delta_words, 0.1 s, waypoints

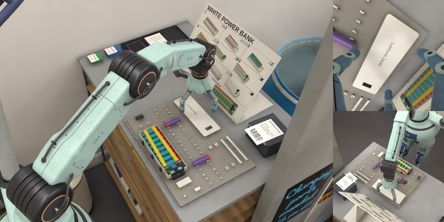R 117 1007 943, 0 100 0, 85 0 53, 119, tips 0 -68 147, 58 34 147, -59 34 146. Base. Camera 1062, 0 74 67, 100 0 0

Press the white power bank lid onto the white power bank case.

R down 4 away 3 tipaway 0 close 1t500501499i500500500m500500500 B499500500
